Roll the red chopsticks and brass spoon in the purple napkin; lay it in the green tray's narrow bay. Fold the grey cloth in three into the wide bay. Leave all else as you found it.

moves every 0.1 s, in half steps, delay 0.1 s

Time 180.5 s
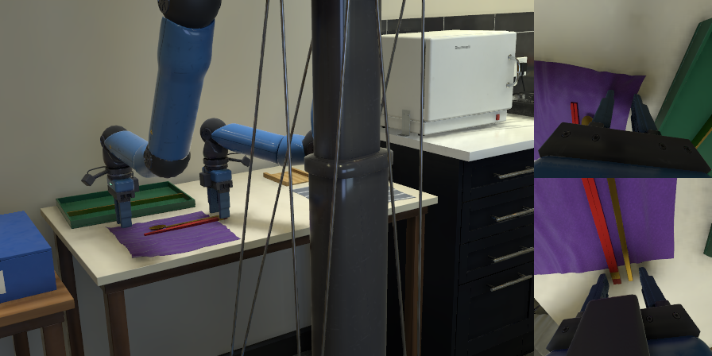C515 R465641671501600498451503587056e535586634 L402640655500600499454501589032e446578589

R500510500
R500510498502500500494
hold
R503502497500500500487
hold
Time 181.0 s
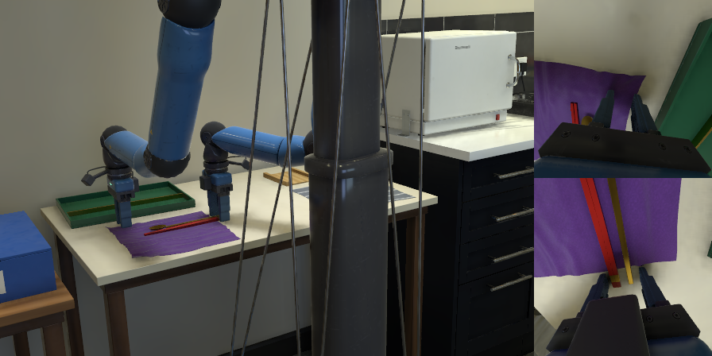C515 R465643671501600499450502587056e535586634 L402640655500600499454501589032e446578589

R503502495498500500480
R504502493
R504502493500500500490
R504502493
R504502493
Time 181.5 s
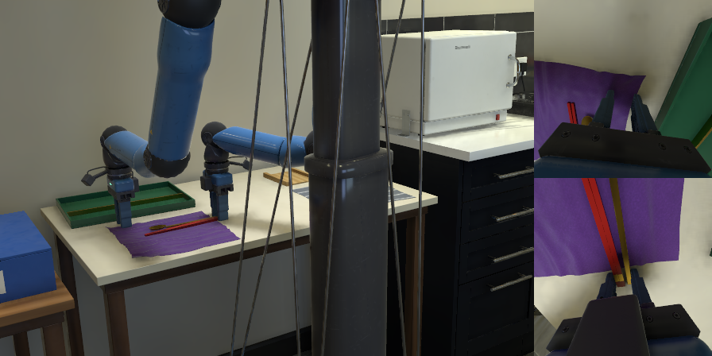C515 R466643670501600499450502587027e536586633 L402640655500600499454501589032e446578589

R503502495
R503502495
hold
hold
R502502499498500500473
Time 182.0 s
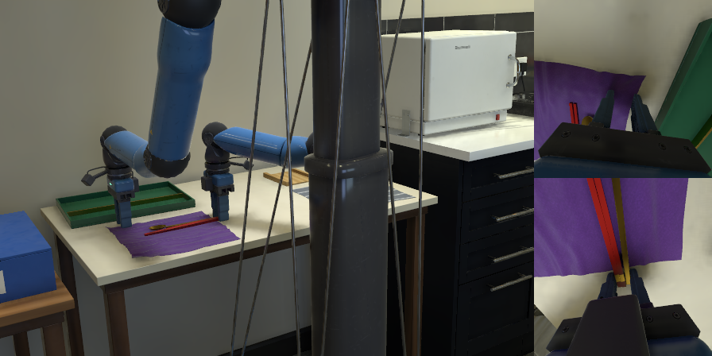C515 R466643669500600499450501587027e537586633 L402640655500600499454501589032e446578589

hold
hold
hold
hold
hold
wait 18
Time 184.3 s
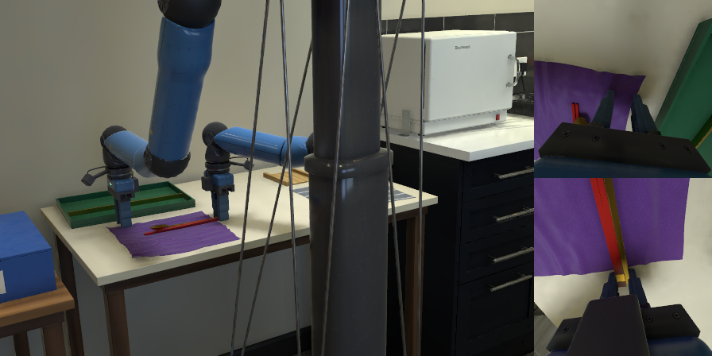C515 R467643669501600498450502587021e537586633 L402640655500600500454501589032e446578589

hold
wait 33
R500496500
R500490498
R501482496500502498500
R503476495499504498500
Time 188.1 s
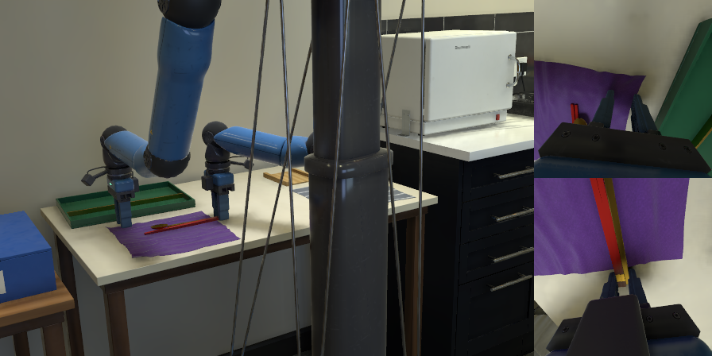C515 R467642669501600498450502587021e537586633 L402640655500600499454501589032e446578589

R503478495498504500500
R504484493500504502500
R501490494
hold
hold
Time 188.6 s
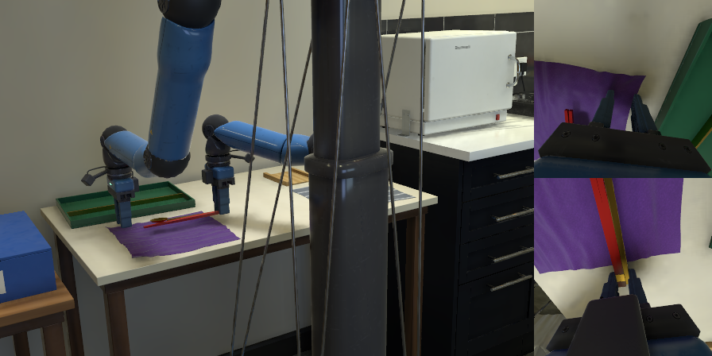C515 R467637667502600498453503588021e537586632 L402640655500600499454501589032e446578589

hold
hold
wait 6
R500504500
R500510500
R500518500500502500500
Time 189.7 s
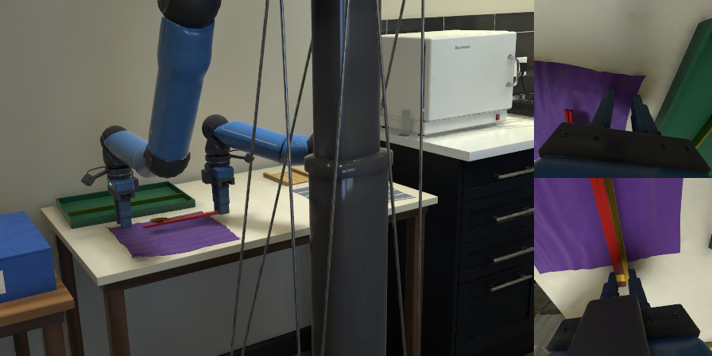C515 R467638667502600498453503588021e537586632 L402640655500600499454501589032e446578589

R500522500
R500518502
R500512502500500502500
R500504500
hold
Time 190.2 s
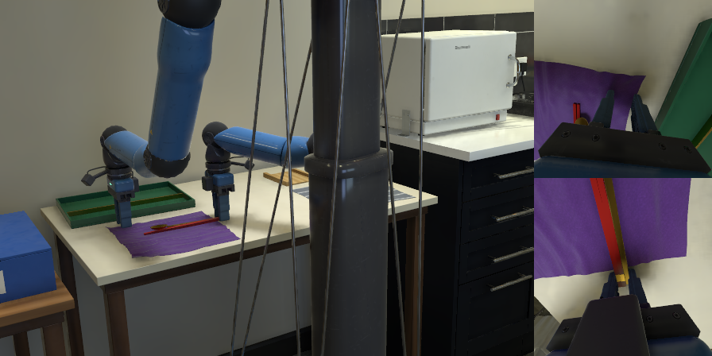C515 R467643668501600498454503589021e537586632 L402640655500600499454501589032e446578589

hold
R500500500500500500511
hold
hold
hold
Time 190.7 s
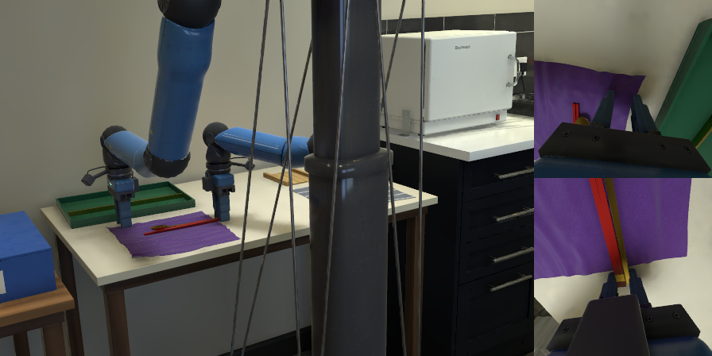C515 R467643667501600498454503589031e538586632 L402640655500600499454501589032e446578589

hold
R500492500
R500480498502500500500
R487472503504500501500
R467468508504500501500
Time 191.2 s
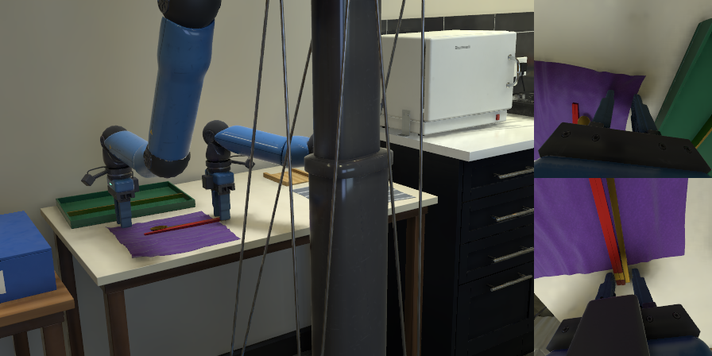C515 R467641667501600498454502589032e538587632 L402640655500600499454501589032e446578589

R438474515
R415490524
R415504528
R429514529
R454518526501500502500
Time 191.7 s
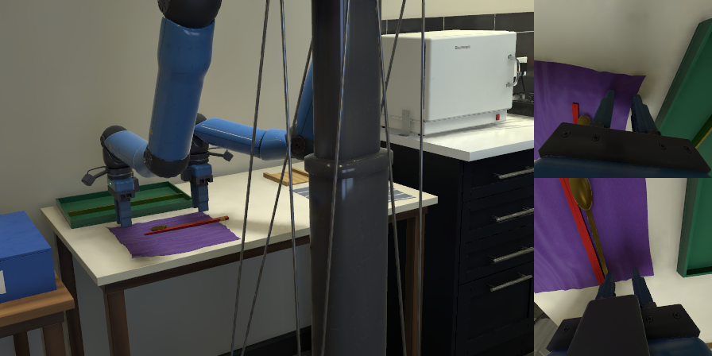C515 R450636672501600500454501589032e522582639 L402640655500600499454501589032e446578589

R479518517
R496514509 L502498499
hold
hold
hold
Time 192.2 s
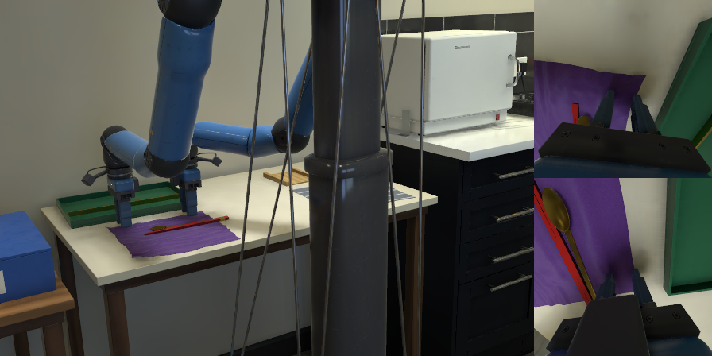C515 R444640677500600500454500589032e516579642 L403640655500600499454501589032e446578589

R499504504 L497504505
R498508508 L496508509502500500500
R499510506 L496512507
R500512502 L500512502
R500508500 L500508500
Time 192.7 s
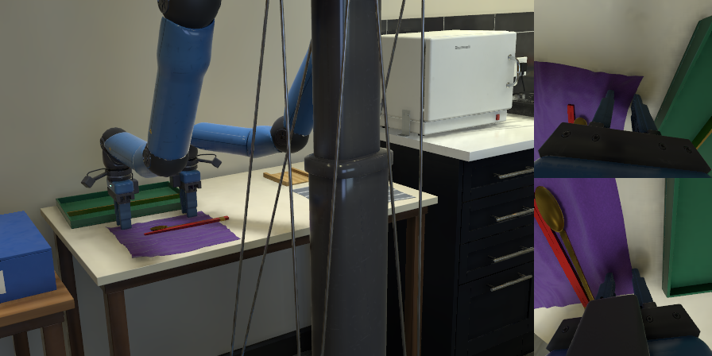C515 R443642678500600500454500589032e515579643 L402642656500600500454500589032e446578589

R502506499500500500490 L500504500500500500490
R502506499498500500490 L500504498500500500490
R503506495499500498490 L503504497500500500490
R504506493 L504504493500500500490
R506506491500500500490 L504504491500500500490
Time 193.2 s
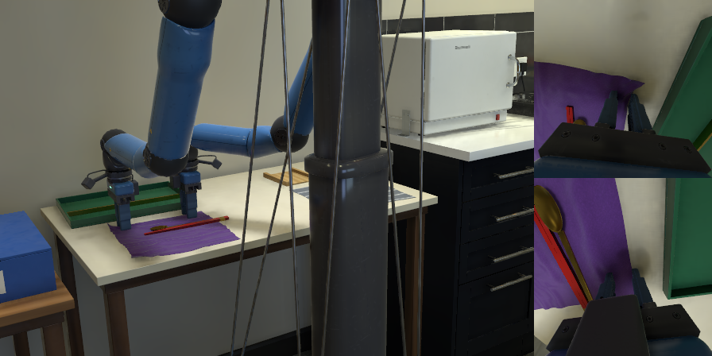C515 R443643678500600500454500589028e515579643 L402643656500600500454500589022e446578589

R507506489500500500490 L504504491500500500492
R507506489498500500491 L504504491498500500494
R506506491499500498494 L504504491
R506506491 L504504491500500498495
R506506491 L504504491
